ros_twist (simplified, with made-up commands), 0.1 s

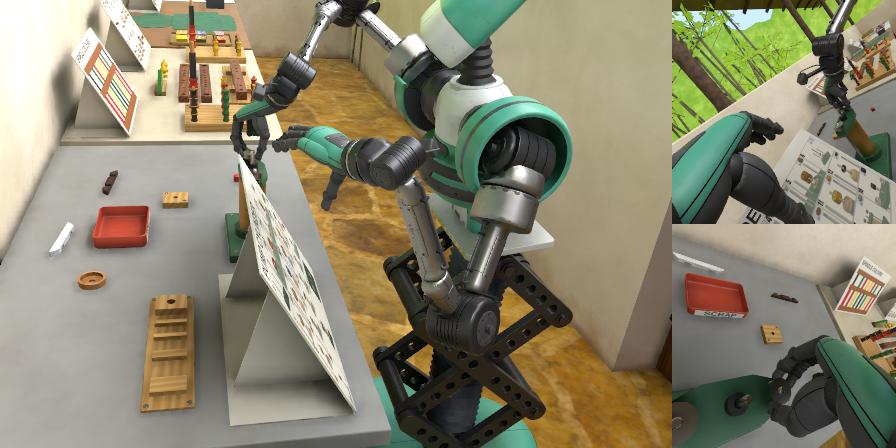R 475 -165 1010, -1 1 -100, 75 -67 -1, 22, tips 15 27 124, 26 64 125, 6 64 124, -10 40 63, -21 40 56. L 410 206 1118, 31 -52 -80, -41 69 -60, 96, tips 15 12 123, 21 -106 124, 4 -106 125, -13 -107 122, -28 -104 102. Base. Camera 584 1169 1536, -20 -86 -46, -98 19 7

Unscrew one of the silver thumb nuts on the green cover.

right_twist: {linear: {x: 0.000, y: 0.000, z: 0.012}, angular: {x: 0.01, y: -0.01, z: 2.08}}
right_gripper: {position: 0.007}
right_thumb: {thumb_x: -0.008, thumb_y: -0.047, thumb_z: 0.040}
right_index: {index_x: -0.002, index_y: 0.041, index_z: 0.029}
right_middle: {middle_x: 0.001, middle_y: 0.020, middle_z: 0.020}
right_ring: {ring_x: 0.000, ring_y: -0.001, ring_z: -0.016}
right_little: {little_x: 0.000, little_y: 0.000, little_z: 0.000}
left_twist: {linear: {x: 0.000, y: 0.000, z: 0.000}, angular: {x: 0.00, y: 0.00, z: 0.00}}
left_gripper: {position: 0.096}
left_thumb: {thumb_x: 0.000, thumb_y: 0.000, thumb_z: 0.000}
left_index: {index_x: 0.000, index_y: 0.000, index_z: 0.000}
left_middle: {middle_x: 0.000, middle_y: 0.000, middle_z: 0.000}
left_ring: {ring_x: 0.000, ring_y: 0.000, ring_z: 0.000}
left_little: {little_x: 0.000, little_y: 0.000, little_z: 0.000}
cmd_vel: {linear: {x: 0.000, y: 0.000}, angular: {z: 0.00}}
